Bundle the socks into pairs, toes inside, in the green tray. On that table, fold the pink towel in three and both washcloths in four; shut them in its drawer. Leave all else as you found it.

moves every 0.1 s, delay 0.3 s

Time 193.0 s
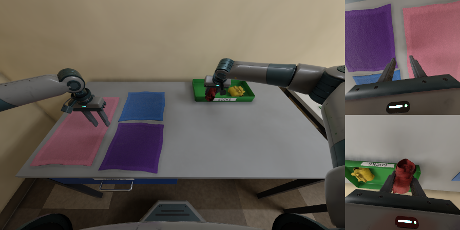C549 R562632415505589546401500511045e617556325 L407634350500600500400500500050e347558291 E500549

R507498530
R507498526501499500500
R506498522
R505499519500499500500
R503499515500498500500
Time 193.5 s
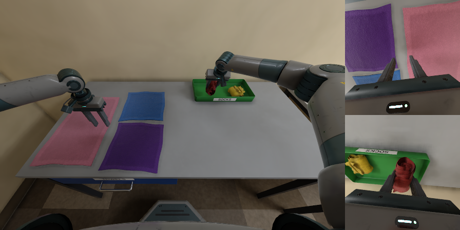C549 R566632430504588546400500509045e610557329 L407634350500600500400500500050e347558291 E500549

R503499511
R501500508
R502502505
R501506504
R501510503
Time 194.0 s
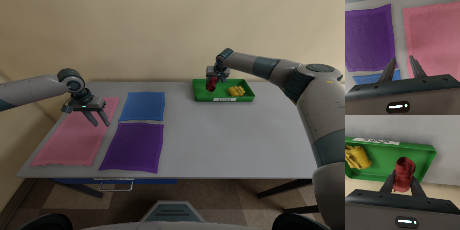C549 R568632437503589546400500507045e605558331 L407634350500600500400500500050e347558291 E500549

R500515503
R500519502
R501522502
R501524502
R501525501
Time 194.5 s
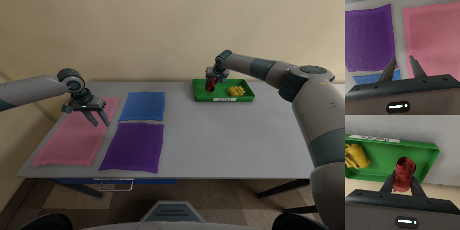C549 R568636440503589546400500507045e602561332 L407634350500600500400500500050e347558291 E500549

R500527500
R500528500
R500527500
R501519499
hold
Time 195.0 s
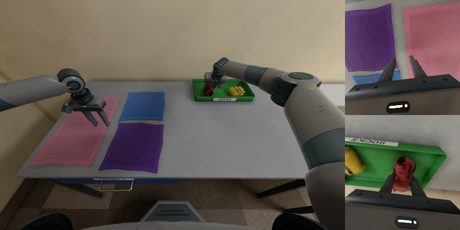C549 R568647441503589546400500507045e599568333 L407634350500600500400500500050e347558291 E500549

hold
hold
R501501499500500500512
hold
hold
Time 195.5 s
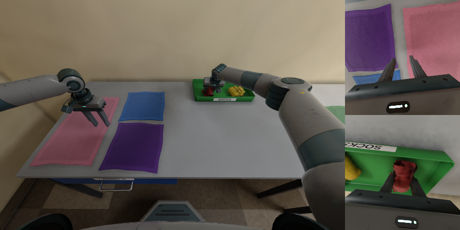C549 R568653441503588547400500507045e598571333 L407634350500600500400500500050e347558291 E500549

hold
R501499498500500500511
hold
R501499499500500500512
hold
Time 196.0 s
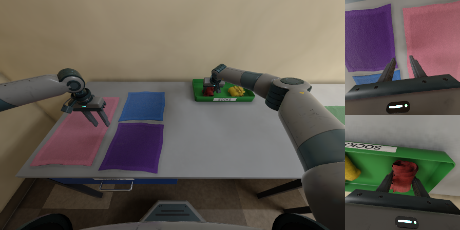C549 R568653441503588547400500507068e597571333 L407634350500600500400500500050e347558291 E500549

hold
R501498498
hold
hold
R501499499500500500511
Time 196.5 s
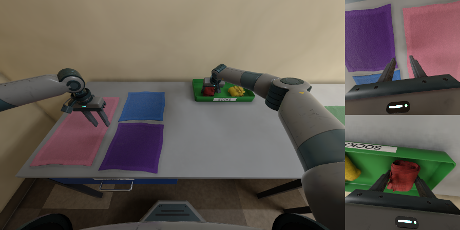C549 R568653441503588547400500507080e597571333 L407634350500600500400500500050e347558291 E500549

hold
R500499499500500500512
hold
R501498498501500500511
hold
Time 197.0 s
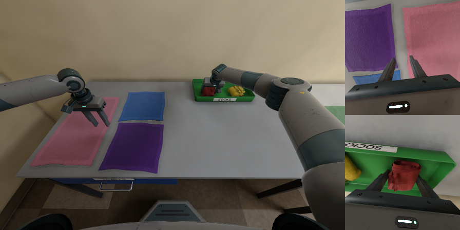C549 R568653441503588547400500507103e597571333 L407634350500600500400500500050e347558291 E500549

hold
R501495498
R501492496500500500503
R501485493
R501478489
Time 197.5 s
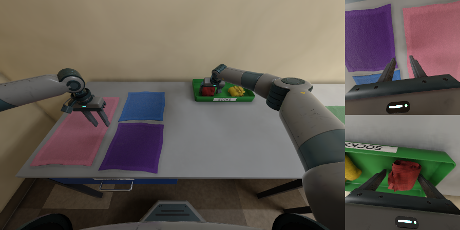C549 R568653441503588547400500507115e598571333 L407634350500600500400500500050e347558291 E500549

R501470487
R500465484
R500461482
R500459481499500501503
R501467485
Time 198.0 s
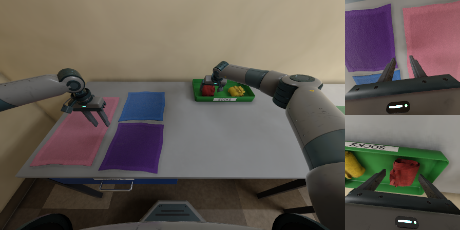C549 R568645438504588547400500507118e604565331 L407634350500600500400500500050e347558291 E500549

R501480491
hold
R500498499500500500500
hold
hold
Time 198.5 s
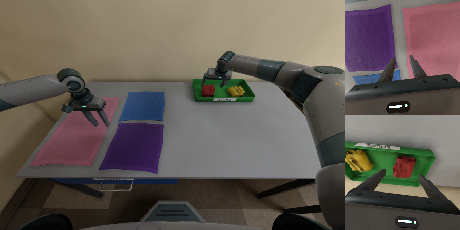C549 R568632432503588547400500507121e610558329 L407634350500600500400500500050e347558291 E500549

hold
hold
B500501500
R500499499 B500505500
B499513500
B498522500
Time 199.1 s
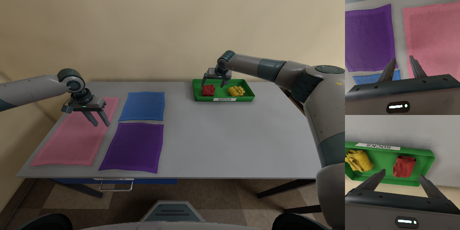C549 R568632432503588547400500507121e610558329 L407634350500600500400500500050e347558291 E500549

B497530499
B497538499
B496545499
B496551500
B495556499
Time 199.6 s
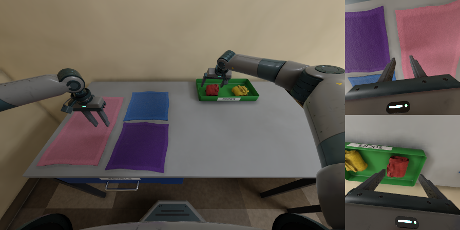C549 R568632432503588547400500507121e609558329 L407634350500600500400500500050e346558291 E500549

B495562499
B494566499
B494569499
B494571499
B494573499
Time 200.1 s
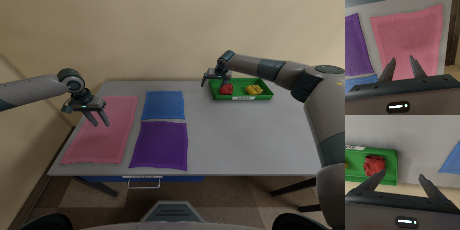C549 R568632432503588547400500507121e610558329 L407634350500600500400500500050e346558291 E500549

B494573499
B494572499
B494570499
B494568499
B495564499
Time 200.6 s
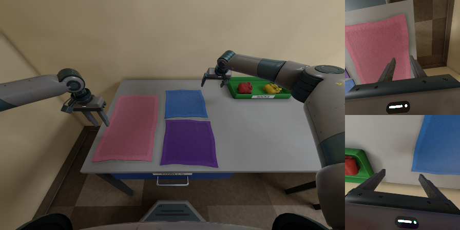C549 R568632432503588547400500507121e610558329 L407634350500600500400500500050e347558291 E500549

B495560499
B495554500
B496548500
B497541499
B497534499
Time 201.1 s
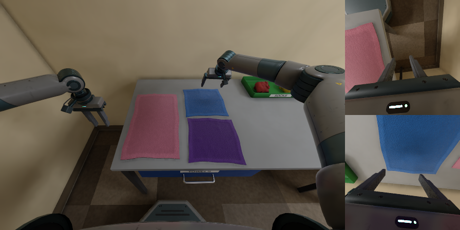C549 R568632432503588547400500507121e611558329 L408635350500600500400500500050e347558291 E500549

B498526500
B499518500
B499510500
hold
hold
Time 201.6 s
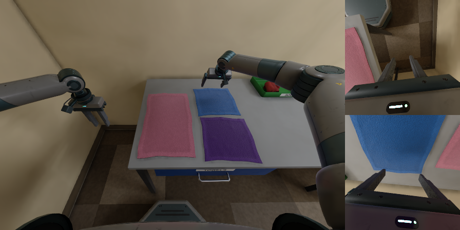C549 R569632432503588547400500507121e611558329 L408635350500600500400500500050e348558291 E500549

hold
hold
hold
hold
hold
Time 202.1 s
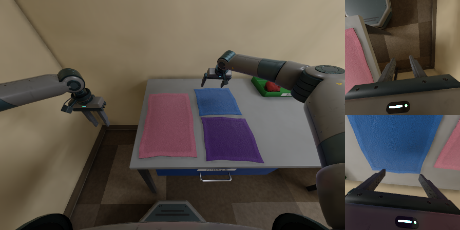C549 R568632432503588547400500507121e610558329 L407634350500600500400500500050e346558291 E500549

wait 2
R495501485499505501494 L507501495500505500500
R490503471498510503489 L514503491500511500500
R486505460497514504500 L520504488500515500500
R486505457496516504494 L522504486500517500497
R485506456496516504500 L522504486500517500500
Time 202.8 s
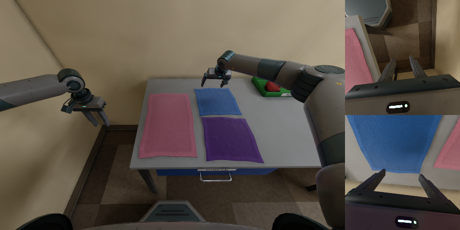C549 R567632430504589546400499510109e611558328 L408635349500600500400500503050e347558291 E500549

R484506456496516505495 L521505487500517500500
R485506456496515505500 L521505487500516500500
R485505456496515505495 L522504487501516500500
R485505456495515504500 L522504486501517500500
R484505456495515504495 L521504487500517501497
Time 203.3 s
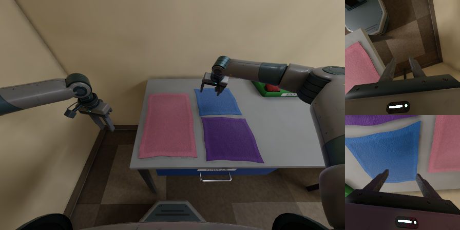C549 R560635413508591541405494532099e615558326 L417637344500600500404500527047e349560294 E500549

R484505457495516504500 L521505487500517501500
R484506457496516505494 L521505487500516500500
R484506457496515505500 L522505486500516500500e511502514
R485506456496515505495 L521504487500516500500
R485505456496515504500 L522504487500517500500
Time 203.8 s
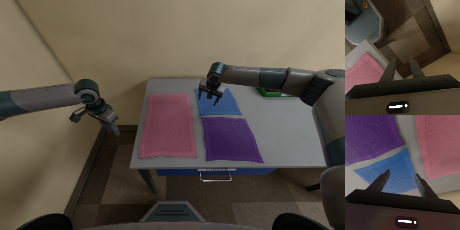C549 R553637395511594533416491553082e616560325 L426639339499600501413499550044e352561299 E500549

R485506457496516504495 L521504487500517500497
R484506457496515504500e496506502 L522505486500517500500
R484506457496515505494 L521504487500517500500
R484505456495515504500 L521504487500516500500
R484505456495516505495 L521504487500516500500
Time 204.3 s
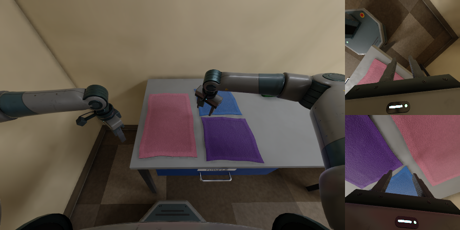C549 R547640377511596526431489571073e616563325 L435641334499600501428499569041e357562304 E500549

R484505457496516504500 L521505487500516500500
R484506456496516504495 L521505487500517500497
R484506456496515504500 L521505486500517500500
R484505457496515505494 L521504486500517500500
R485505457496515505500 L522504486501516500500
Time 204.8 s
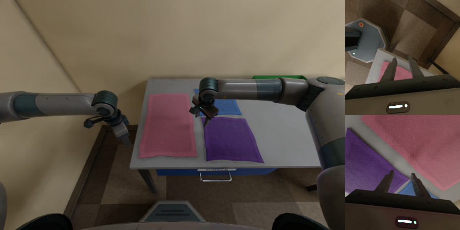C549 R539643359510598518449489586056e614567325 L443644329499600501446499584040e362565310 E500549

R485505457496515505495 L522504487501516500500e518503516
R484506456496515504500 L522505487500517500500
R484506456496516504495 L521505487500517500500
R484506456496516504500e493516501 L521505487500517500500
R484506457495516505495e492515500 L521505487500516500497
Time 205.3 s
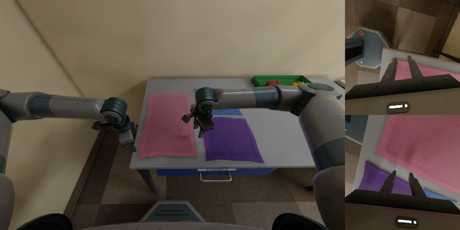C549 R533645341506599511470491595046e612573326 L452646323500600502468498595038e370567317 E500549

R484505457495515505500 L521504487500516500500
R485505459496514504500 L520504487500516500500
R490503470497510503500 L514503491500511500500
L507501494500506500500
hold
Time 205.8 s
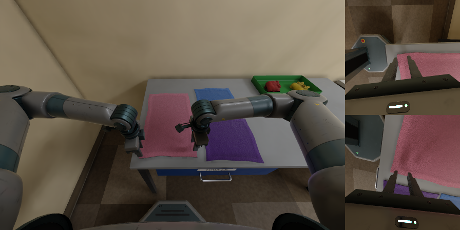C549 R526648323501600504493496600036e608580326 L461649318500600502493498600035e378569323 E500549

hold
hold
hold
hold
R500504500 L501504500
R500509500 L501509500
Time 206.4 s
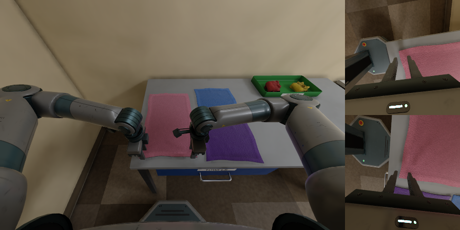C549 R524649318500600502500498600036e608582326 L463649316500600502500498600035e380570324 E500549

R500512500 L500512500
R500511500 L500511500
R500509500 L500510500
R500508500 L500509500
R500507500 L500507500
R500507500 L500506499
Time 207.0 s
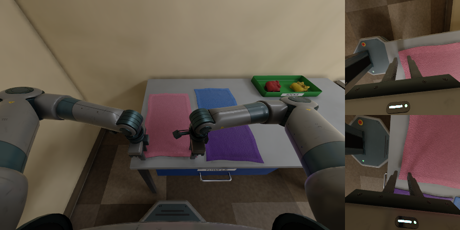C549 R523653318500600502500498600036e608585325 L464653317500600502500498600035e381573324 E500549

R500505499 L500505499
R500504499 L500504499
L500502499
hold
hold
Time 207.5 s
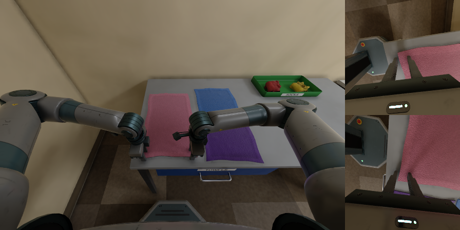C549 R523656318500600502500498600036e608587324 L464656317500600502500498600035e381575323 E500549

R500501500500500500494 L500501500500500500495
R500501501500500500488 L500501501500500500489
R500501502 L500501502
R500501503501500500492 L500501503500500500492
R500501504 L500501504501500500500
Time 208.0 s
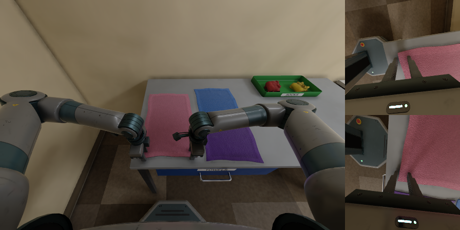C549 R523656319500600502500498600024e608587324 L464656317500600503500497600025e381575324 E500549

R500501504501500500496 L500501505501500500494
R500501504 L500501505
R500501504501500500500 L500502504501500500500
L500502503
hold
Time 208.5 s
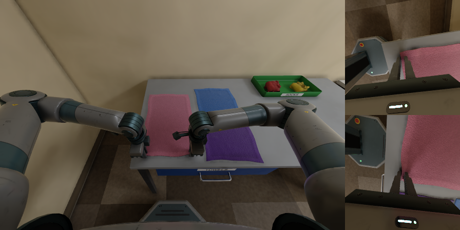C549 R523656320500600503500497600013e608586324 L464656319500600503501497600014e381575324 E500549

hold
R501501500500501500494 L500501500500499500493
R501501500500501500494 L500501500500499500493
L500501500500500500494
hold
